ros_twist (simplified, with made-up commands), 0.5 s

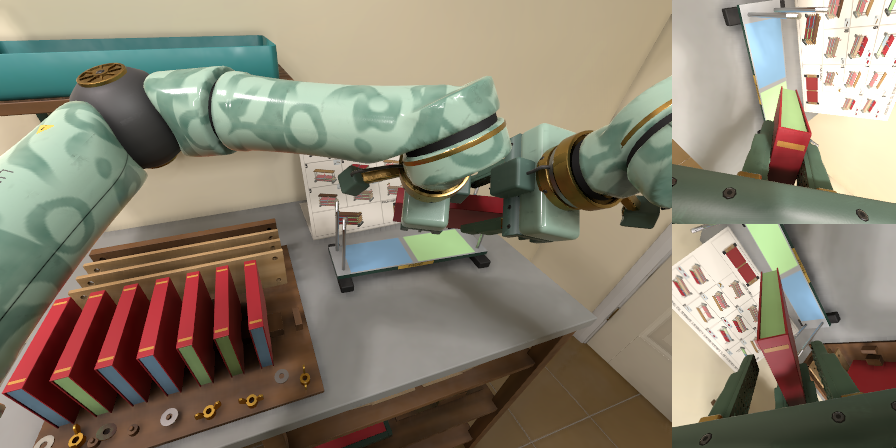R 529 -52 296, 57 45 -69, -74 -9 -67, 56. L 539 22 275, 66 5 -75, 74 8 66, 22. Base. Head 18 37. Camera 160 26 511, 76 24 -60, 31 -95 0

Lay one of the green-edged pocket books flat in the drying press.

right_twist: {linear: {x: -0.002, y: 0.003, z: 0.001}, angular: {x: 0.00, y: 0.00, z: 0.00}}
right_gripper: {position: 0.000}
left_twist: {linear: {x: 0.000, y: 0.000, z: 0.000}, angular: {x: 0.00, y: 0.00, z: 0.00}}
left_gripper: {position: 0.000}
cmd_vel: {linear: {x: 0.000, y: 0.000}, angular: {z: 0.000}}
head: {pan: 0.00, tilt: 0.00}
